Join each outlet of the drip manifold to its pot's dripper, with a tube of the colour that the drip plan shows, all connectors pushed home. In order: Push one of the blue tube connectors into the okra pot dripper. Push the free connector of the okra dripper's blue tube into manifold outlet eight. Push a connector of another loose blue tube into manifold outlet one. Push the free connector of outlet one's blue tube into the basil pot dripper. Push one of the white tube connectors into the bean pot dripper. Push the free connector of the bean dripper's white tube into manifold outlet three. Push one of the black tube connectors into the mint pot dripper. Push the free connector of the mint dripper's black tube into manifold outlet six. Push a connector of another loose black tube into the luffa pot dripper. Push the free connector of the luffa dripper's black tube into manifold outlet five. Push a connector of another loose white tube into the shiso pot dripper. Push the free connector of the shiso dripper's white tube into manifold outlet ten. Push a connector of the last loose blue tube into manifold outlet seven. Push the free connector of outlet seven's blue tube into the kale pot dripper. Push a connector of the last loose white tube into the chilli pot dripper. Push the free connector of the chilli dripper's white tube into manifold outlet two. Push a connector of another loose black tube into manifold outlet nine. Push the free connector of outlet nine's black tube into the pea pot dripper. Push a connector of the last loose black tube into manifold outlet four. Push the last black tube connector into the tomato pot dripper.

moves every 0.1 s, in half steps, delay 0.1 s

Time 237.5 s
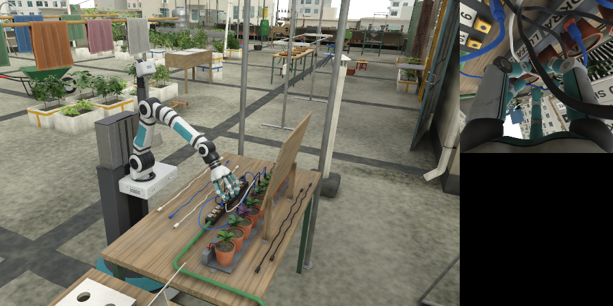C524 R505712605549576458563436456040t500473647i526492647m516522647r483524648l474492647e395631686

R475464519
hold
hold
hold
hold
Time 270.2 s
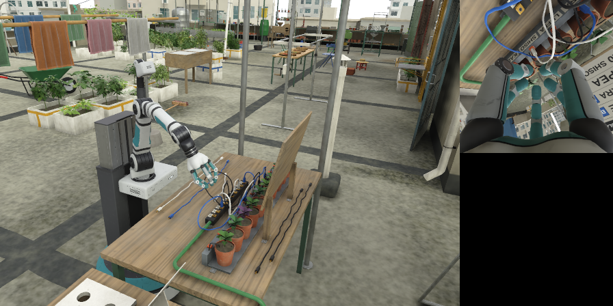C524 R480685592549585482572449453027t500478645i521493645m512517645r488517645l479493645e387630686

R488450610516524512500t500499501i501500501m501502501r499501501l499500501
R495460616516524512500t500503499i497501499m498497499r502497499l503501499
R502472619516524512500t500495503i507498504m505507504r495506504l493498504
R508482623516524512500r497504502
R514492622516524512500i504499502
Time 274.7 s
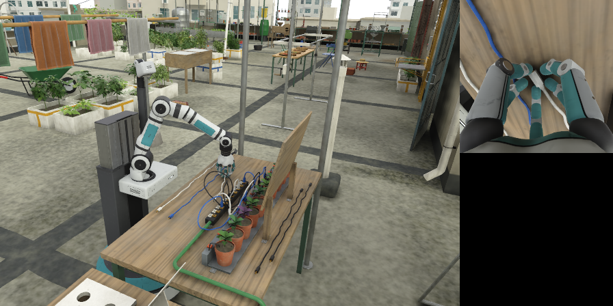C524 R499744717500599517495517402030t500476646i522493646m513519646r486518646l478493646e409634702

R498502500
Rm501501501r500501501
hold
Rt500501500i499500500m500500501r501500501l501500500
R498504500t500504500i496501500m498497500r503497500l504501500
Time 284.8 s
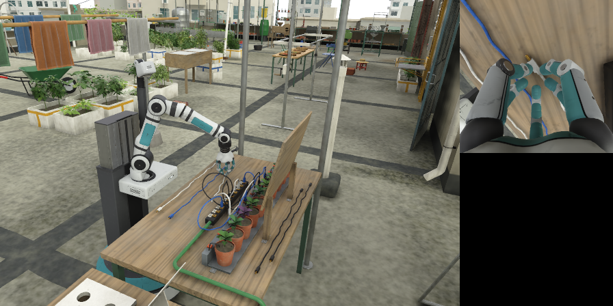C524 R499738713503599516480517403030t500477647i522493646m513519647r487518646l478493646e405633700

R502522517
R500520508
R498520502
R496518499
R498510500
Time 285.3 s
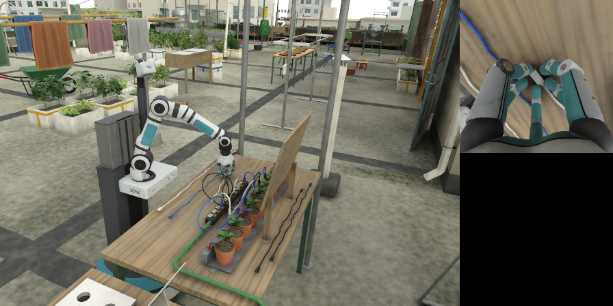C524 R499744716503599516480517404030t500477647i522493646m513519647r487518646l478493646e408634701

hold
hold
Rr499501500
Rm501501501
Rm502501501
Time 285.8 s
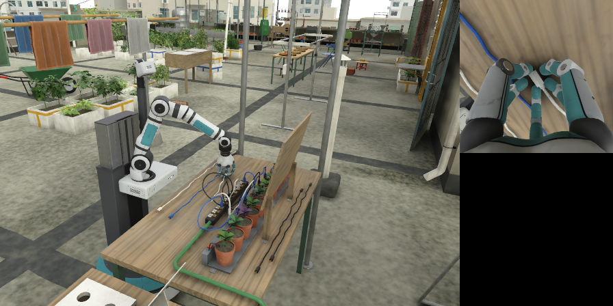C524 R500744716503599516480517404030t500476647i522493646m513518646r486518646l478493646e408634701

R496504499r500501501
Rt500503500i498501501m499498501r501499501l503501501
Rt500501500i496501501m498497501r502497501l504501500
R498504500m498496500r503497500l505501500
Ri494502500m500501500r503496500l506502500
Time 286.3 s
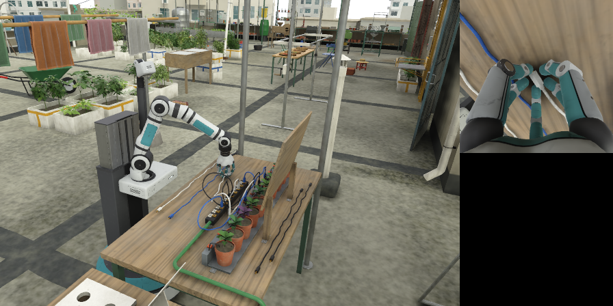C524 R499744716503599516480516403027t500477647i519494647m512516647r487517647l481494647e408634701

Ri494502500m501501500r500501500l505502500
Ri494502500l505502500
R498504500i494502499l506502499
Ri499501499l506502500
Rt500502499i496501498m500499500r501500500l502501499
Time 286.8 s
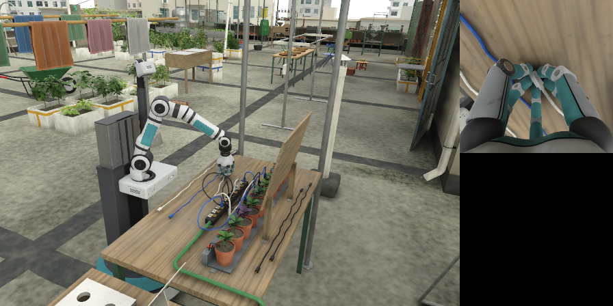C524 R500744716503599516480517403027t500477647i514496648m512517646r488516646l486496648e408634701

Rt500504499i493502497m498497499r502497499l504501497
R497502497504500499500i493502497
R497498497515500497500
R497496495526500495500
R497496493528500494500
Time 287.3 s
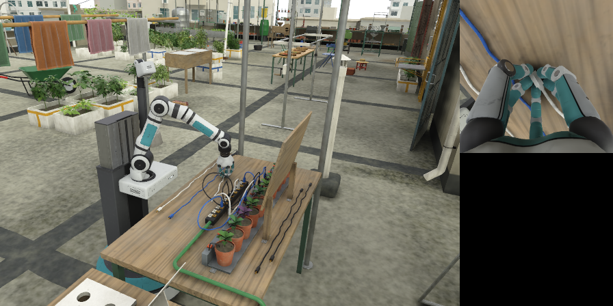C524 R499744716504597523480524405025t500478647i514496648m512516646r488516646l486496647e408634700

R497496495522500495500
R497496497511500496500
R496496499504500499500t500503498i494501497r503498498
R498498500
hold
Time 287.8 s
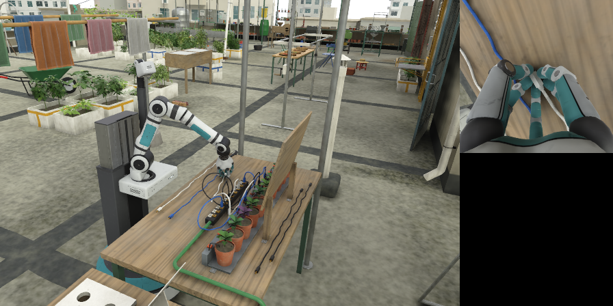C524 R499743715507593536481537409025t500478647i514496647m512516646r488516646l486496647e407633698

Rt500510494i483504489m491489492r510489492l515504491
Rt500523486i467510473m481475478r520475478l532509476
Rt500534474i455513451m473465459r528464458l544513454
Rt500534472i454512447m473467457r528464454l545511449
Rt500527477m473470459r526468457l545511448
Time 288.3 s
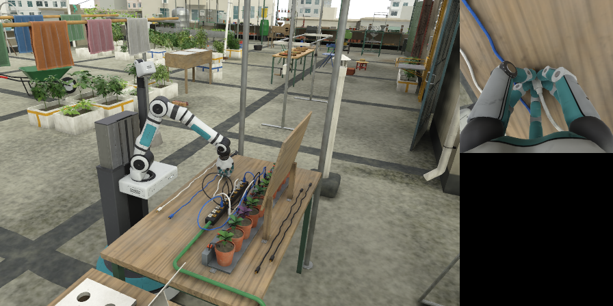C524 R499744715507593536481537409010t500488641i512499645m510509643r491510643l489498645e407633698

Rt500525480
R498490500t500524481i454510448m472469458r527468457l543511452
R496478499
R496460499m472470458r527469457
R498442498
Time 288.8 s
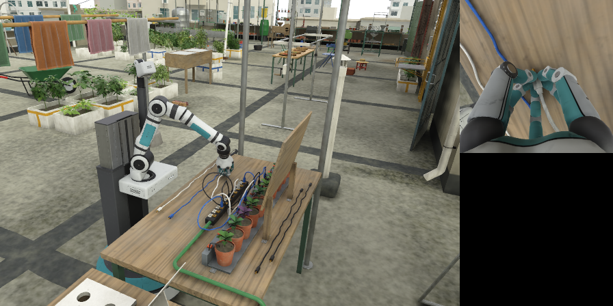C524 R499741715507593536481537409010t500488641i512500645m509510643r491510643l489498645e406633698

R498444498t500523482i454509447m472470459l544511452
R498470500
hold
Rm471470458r528469457
hold
